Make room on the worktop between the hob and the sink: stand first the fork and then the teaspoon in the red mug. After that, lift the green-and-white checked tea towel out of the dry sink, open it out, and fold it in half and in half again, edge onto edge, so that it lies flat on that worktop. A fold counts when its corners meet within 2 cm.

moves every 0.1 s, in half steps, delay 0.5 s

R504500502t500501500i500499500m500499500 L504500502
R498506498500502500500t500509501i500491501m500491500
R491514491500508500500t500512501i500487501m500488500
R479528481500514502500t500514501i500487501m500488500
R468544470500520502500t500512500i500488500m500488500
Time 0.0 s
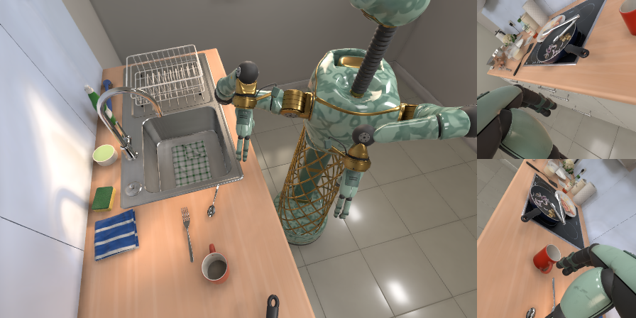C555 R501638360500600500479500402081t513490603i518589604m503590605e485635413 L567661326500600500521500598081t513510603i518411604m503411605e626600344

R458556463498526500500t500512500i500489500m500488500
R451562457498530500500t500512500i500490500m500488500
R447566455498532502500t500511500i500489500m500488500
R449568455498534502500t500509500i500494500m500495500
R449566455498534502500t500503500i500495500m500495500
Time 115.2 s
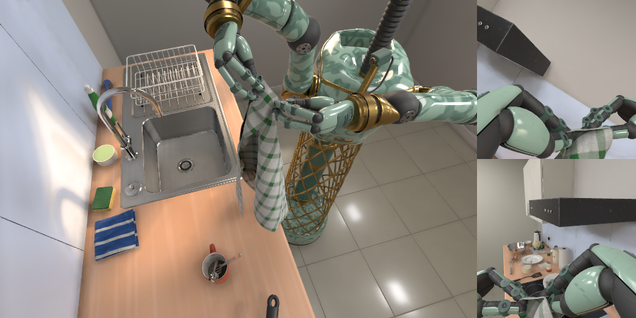C555 R506562330559564452453479414000t507531605i517535603m503543606e535570383 L515568326410509542543521588000t513466604i518461605m503462605e616587342

hold
hold
hold
hold
hold
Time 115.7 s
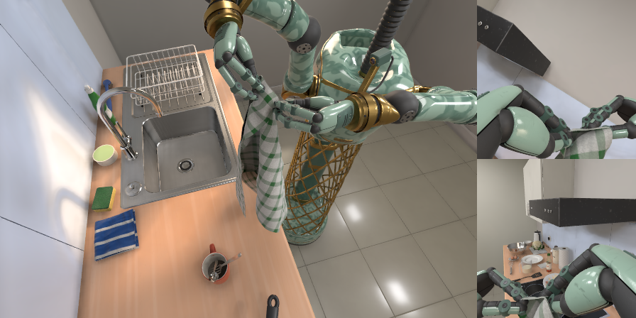C555 R506562330559564452453479414000t507531605i517535603m503543606e535570383 L515568326410509542543522588000t513466604i518461605m503462605e616587342

hold
hold
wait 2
L508500502
L512500499
hold
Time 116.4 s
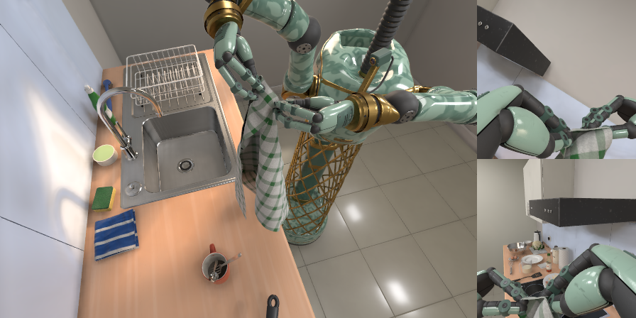C555 R506562330559564452453479414000t507531605i517535603m503543606e535570383 L515568326410509542543521588000t513466604i518461605m503462605e616587342

hold
hold
hold
hold
L508500502
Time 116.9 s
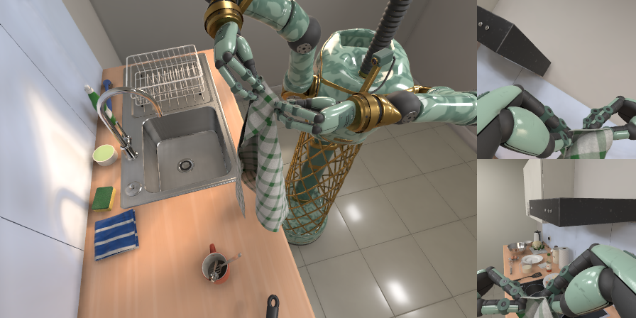C555 R506562330559564452453479414000t507531605i517535603m503543606e535570383 L516568325410509542543521588000t513466604i518460605m503463605e616587342

hold
hold
hold
hold
hold
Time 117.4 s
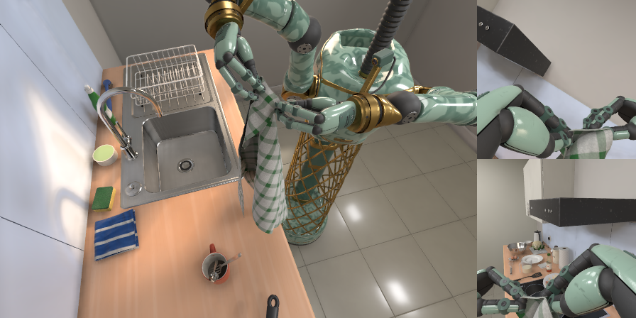C555 R506562330559564452453479414000t507531605i517535603m503543606e535570383 L516568325410509542543521588000t513466604i518460605m503463605e616587342

hold
hold
hold
hold
hold
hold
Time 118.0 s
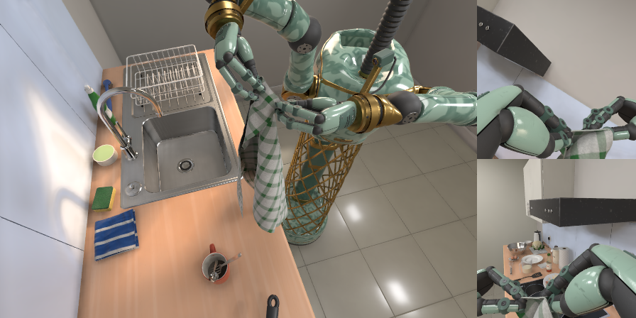C555 R506562330559564452453479414000t507531605i517535603m503543606e535570383 L516568325410509542543521588000t513466604i518460605m503463605e616587342

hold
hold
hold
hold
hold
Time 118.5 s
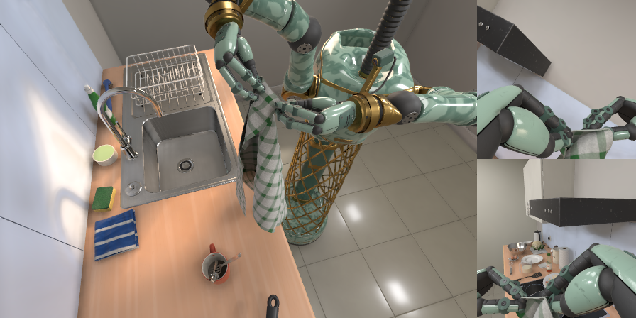C555 R506562330559564452453479414000t507531605i517535603m503543606e535570383 L516568325410509542543521588000t513466604i518460605m503463605e616587342

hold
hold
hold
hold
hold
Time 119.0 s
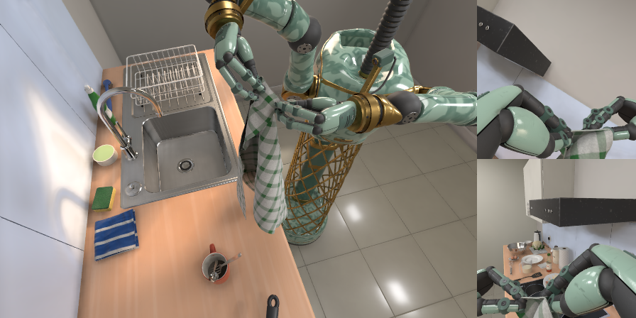C555 R506562330559564452453479414000t507531605i517535603m503543606e535570383 L516568325410509542543521588000t513466604i518460605m503463605e616587342

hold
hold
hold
Lt504471484i497519489m501509494
Lt503473486i497518490
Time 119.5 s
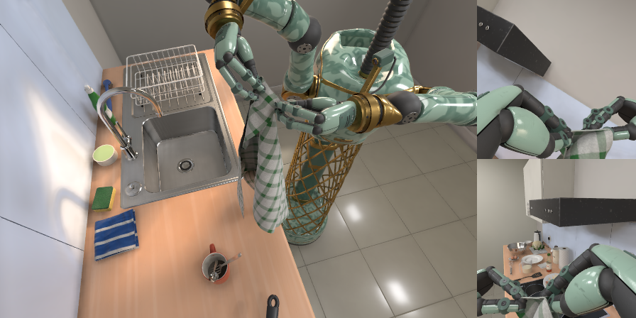C555 R506562330559564452453479414000t507531605i517535603m503543606e535570383 L516568325410509542543521588000t513466604i518460605m503463605e616587342

Lt503475487i497516491m501508495
Lt503476489i498515492m501507496
Lt502477490
Lt502478490i498514493
Lm502506496
hold
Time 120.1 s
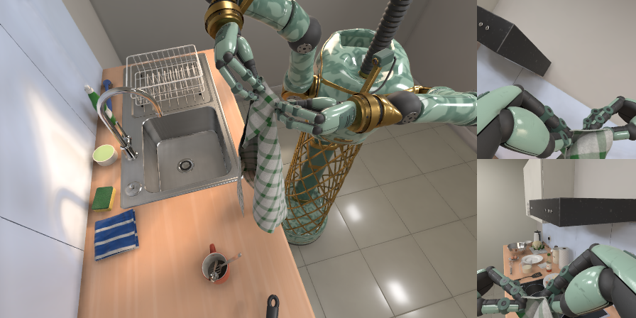C555 R506562330559564452453479414000t507531605i517535603m503543606e535570383 L516568325410509542543521588000t513466604i518460605m504463605e616587342

hold
Lt503479491m502506497
hold
hold
R504500502
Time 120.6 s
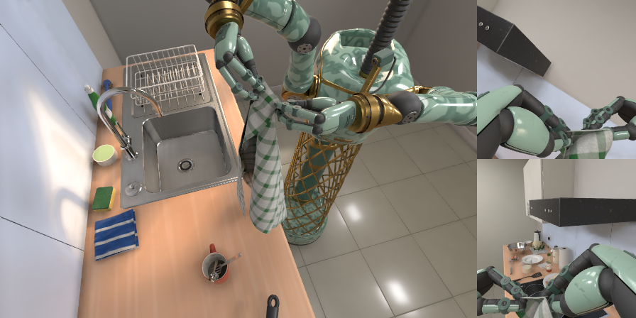C555 R506562330559564452453479414000t507531605i517535603m503543606e535570383 L516568325410509542543521588000t513465604i517460605m503463605e616587342

hold
hold
hold
hold
R504500502
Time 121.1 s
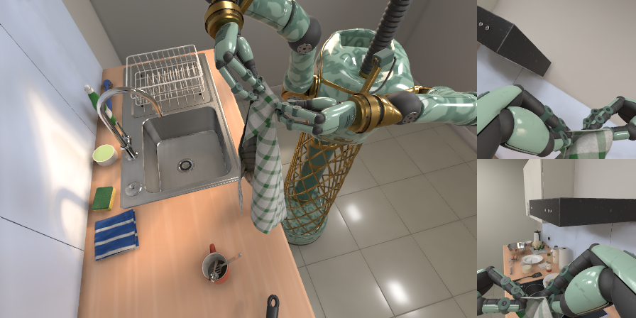C555 R506562330559564452453479414000t507531605i517535603m503543606e535570383 L516568325410509542543521588000t513465605i517459605m503463605e616587342

hold
hold
hold
Rt510536482i497485491 Lt502480490
Rt508524490i499495497m501495496
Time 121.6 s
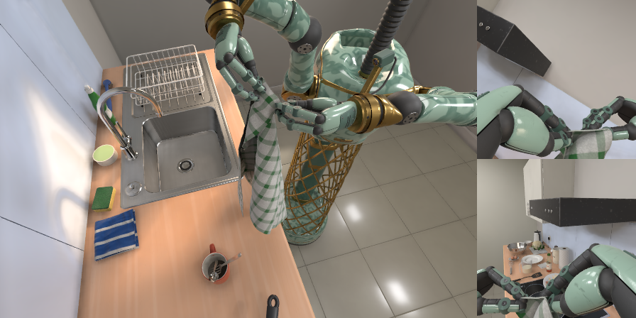C555 R507563330559564451453479414000t507531605i517535603m503543606e535570383 L516568325410509542543521588000t513465605i517459605m503463605e616587342

Rt506503498i500511502m500507499
Rt506492500i500519503m500511500
Rt507489500i500518502m499512500
Ri500515500m500508499 Lt502479491
Rt501495500i500506500
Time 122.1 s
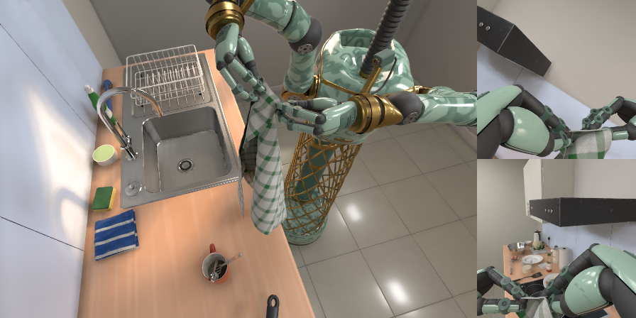C555 R507563329559564452453479414000t507531605i517535603m503543606e535570383 L516568325410509542543521588000t513466604i517460605m503463605e616587342

Rt500499500m500501500
Ri500499500
Rm500499500
hold
hold
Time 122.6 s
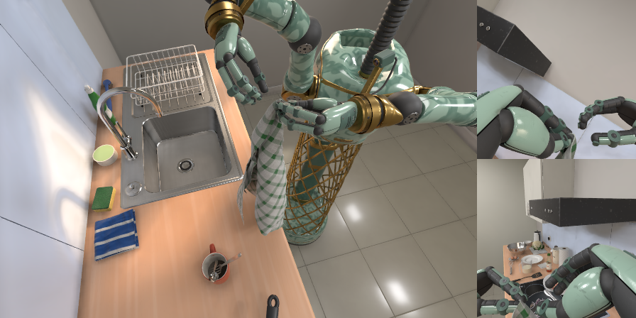C555 R507563329559564451453479414022t513522605i518557605m503557605e535570383 L516568325410509542543521588000t513466604i517460605m503464605e616588342

hold
hold
R493492512t499498500i500503500m500503500 L506500504
R483482523t499490500i500511500m500511500 L508500502
R472474532t500482500i500518500m500519500 L510500503
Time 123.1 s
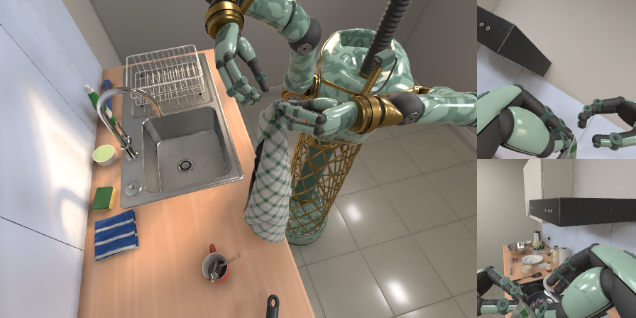C555 R507563329559564452453479414023t513521605i518557605m503557605e535570383 L516568325410509542543522588000t513466604i517460605m503464605e616588342

R464476536500502498500i500515500m500515500 L512498503502498502500
R460500538 L510490501506496502500
R460526538500504498500 L510484499510494505500
R460552538500506496500 L512484499510492507500
R460574538502508496500e501502490 L512484499510492505500
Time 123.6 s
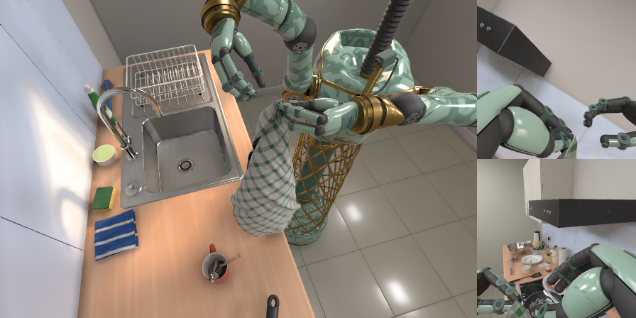C555 R504560332559564452453479414035t512516605i518564605m503564605e528570386 L517567324410509542543521588000t513466604i517460605m503464605e617588341

R458586540502508496500e491506487 L510484499510492505500
R451590543502508496500e476510495 L508484498512492507500
R445592545504508496500e462516498 L504482498512492507500
R445594545504508496500 L504480498512490507500
R451596543504508496500 L506480498512490507500
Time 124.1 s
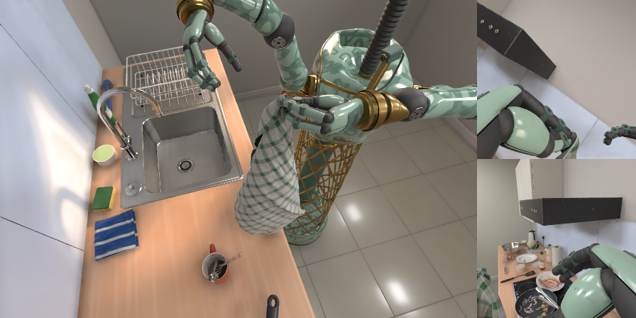C555 R490566342560562449449481416059t513503605i518575605m503575605e523570389 L518564323407503538538517591000t513466605i517460605m503464605e618583345

R458598540504510496500 L508480500512492507500
R468602532504510496500e454530493 L510482499512492505500
R476606527504510494500e454534491 L510486499510492505500
R483608521504510494500e454536493 L510490499506494504500
R487612515504510494500e456540493 L506492500504496504500
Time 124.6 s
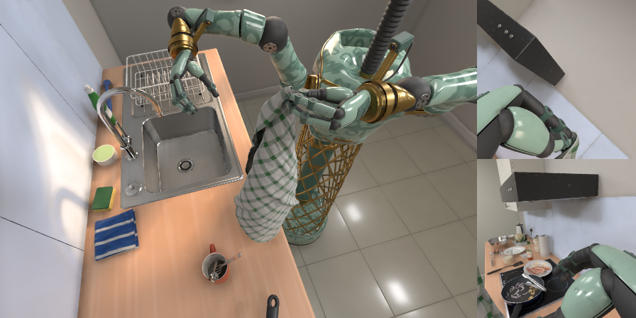C555 R476592353559560446442485420060t513503605i518575605m503575605e515574390 L519558321405493530529508595000t513466605i517460605m503464605e617578352

R497614510504512494500e460540494 L504496502504498502500
R504612506504512494500e464542494 L504498504
R510608503504510494500e464544494
R512604501504510496500
R512590501504510496500
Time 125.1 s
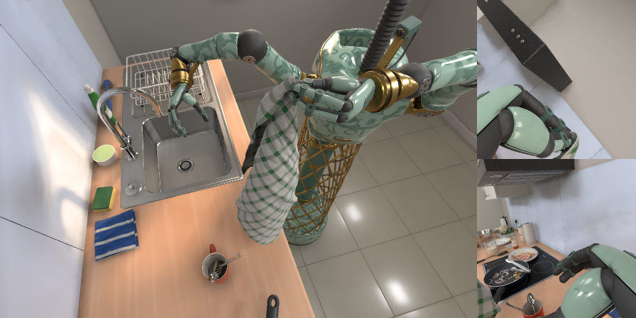C555 R467621360557559442434491426060t513503605i518575605m503575605e503582389 L520554320404487523523501597000t513466605i517460605m503464605e615575357

R512572501504508496500
R508552500
R506534500502502498500
R504516502
hold
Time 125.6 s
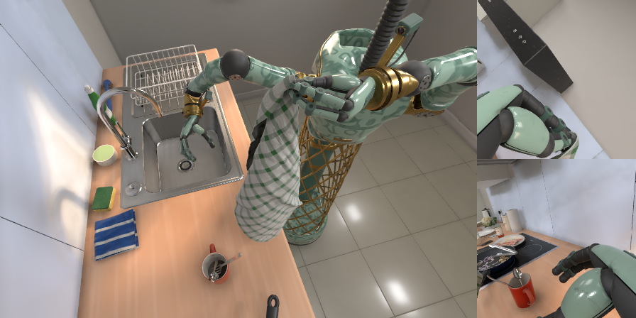C555 R467652361554557438426497433060t513503605i518575605m503575605e494593389 L519553320404486522523500597000t513466605i517460605m503464605e615575357

hold
hold
hold
hold
R504496502
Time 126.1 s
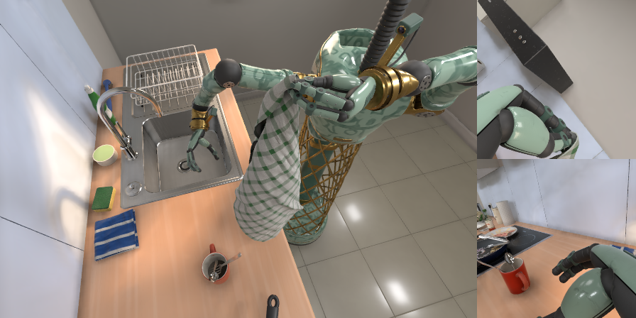C555 R468663361553557437424500435060t513503605i518575605m503575605e492598390 L520553320404486522523500597000t513466605i517460605m503464605e615575357

hold
hold
hold
hold
hold
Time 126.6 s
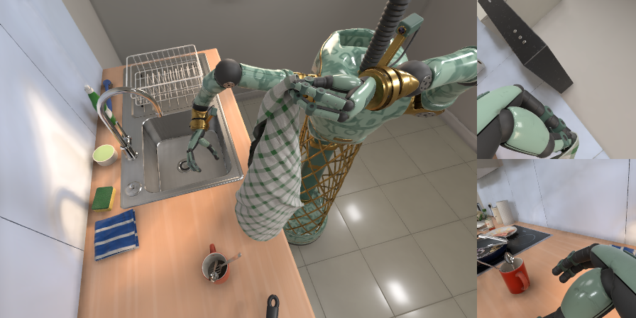C555 R468663361553557437424500435060t513503605i518575605m503575605e492597390 L520553320404486522523500597000t513466605i517460605m503464605e615575357

hold
hold
hold
hold
hold
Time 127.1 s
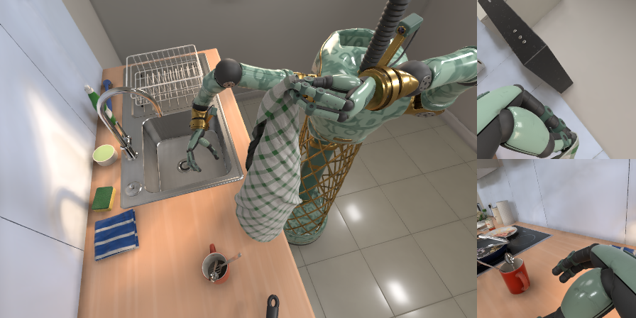C555 R468662361553557437424500435060t513503605i518575605m503575605e492597390 L520553320404486522523500597000t513466605i517460605m503464605e615575357

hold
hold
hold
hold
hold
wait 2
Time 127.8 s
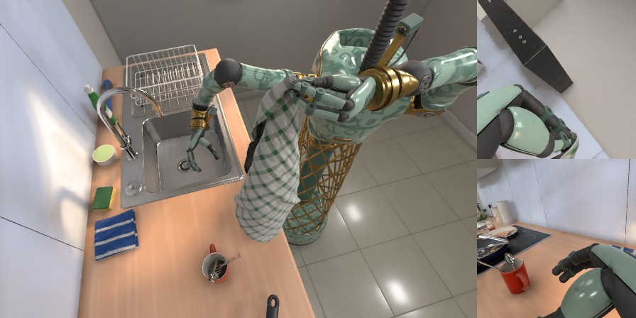C555 R468662361553557437424500435060t513503605i518575605m503575605e492597390 L520553320404486522523500597000t513466605i517460605m503464605e615575357

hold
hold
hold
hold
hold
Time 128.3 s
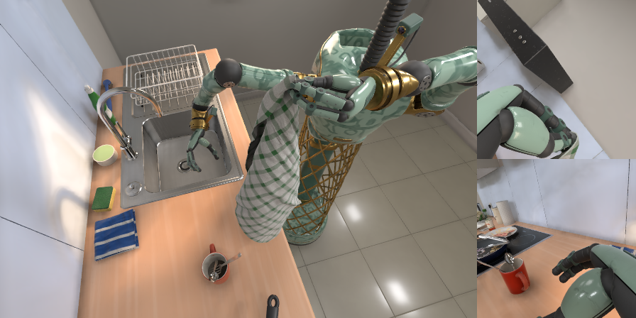C555 R468662361553557437424500435060t513503605i518575605m503575605e492597390 L520553320404486522523500597000t513466605i517460605m503464605e615575357

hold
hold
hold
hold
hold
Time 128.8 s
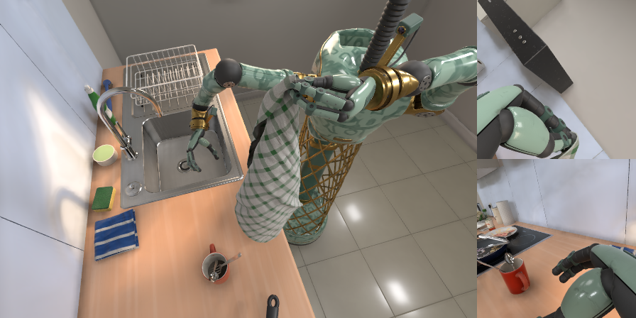C555 R468662361553557437424500435060t513503605i518575605m503575605e492597390 L520553320404486522523500597000t513466605i517460605m503464605e615575357

R508500496500496500500
R515502491498490498500
R521504483498482496500
R527506478498476496500
R534508474496470496500
R536510470496468494500e493528486
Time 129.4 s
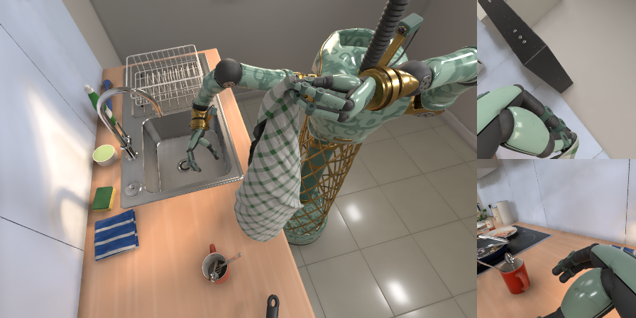C555 R468662360553557437424500435060t513503605i518575605m503575605e492597390 L520553320404486522523500597000t513466605i517460605m503464605e615575357

R538510468496468494500e493530482
R538508468496466494500e495528484
R538508468496466494500e495530484
R538508470496466494500e497534480 L506500504
R538508470496466494500
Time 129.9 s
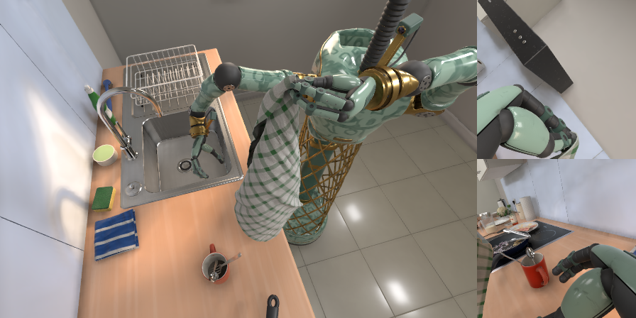C555 R475664354568553449440501420060t513503605i518575605m503575605e491601387 L520553320404486522523500597000t513466605i517460605m503464605e615575357

R538510468496468494500
R538508470496470494500
R534506476498474496500
R525504483498482498500
R519502489498488498500
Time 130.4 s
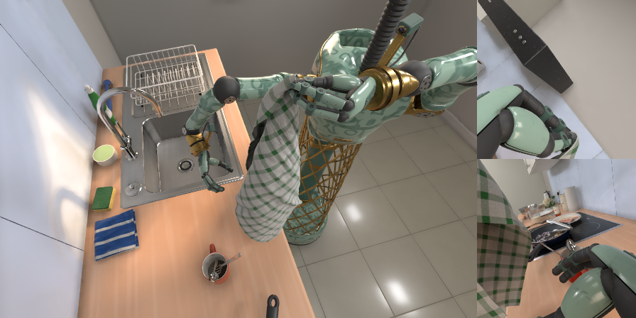C555 R485667346584547473469501405060t513503605i518575605m503575605e490609382 L520553320404486522523500597000t513466605i517460605m503464605e615575357

R512500497
R506498502500498500500
R504498504
hold
hold
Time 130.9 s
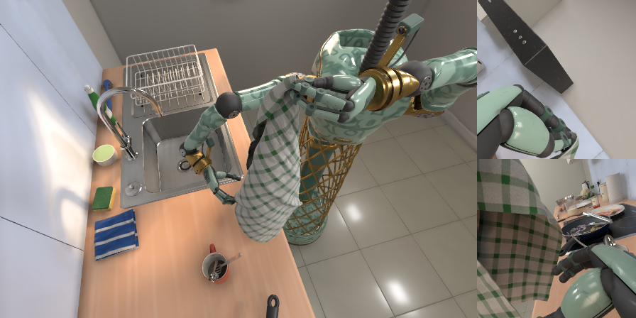C555 R493669339590543494493500400060t513503605i518575605m503575605e491615377 L520553319404486522523500597000t513466605i517460605m503464605e615575357

R517494511500502500500t500506500i500492500m500492500
R529492518500506500500t500511500i500488500m500488500
R539494522498506500500t500510500i500489500m500489500
R547496523500506500500t500504500i500495500m500495500
R547502515t500503500i500498500m500498500
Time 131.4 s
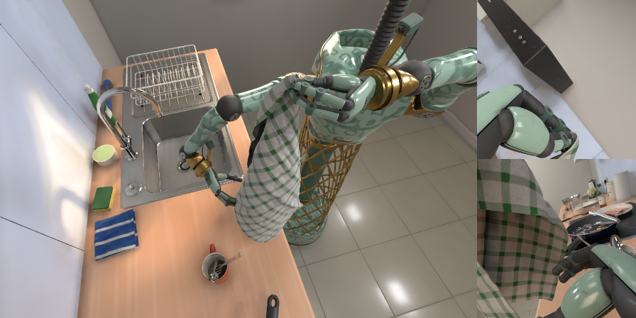C555 R494669339591542495495500400060t513503605i518575605m503575605e491616376 L519553320404486522523500597000t513466605i517460605m503464605e615575357

R542510507t500503500i500499500m500499500e507498488
R534512500500500500500i500497500e505506486
R528512498t500511498i500492499m500495499e502506492
R518506501t500501500i500501500m500499500e502506494
Ri500503500m500501500
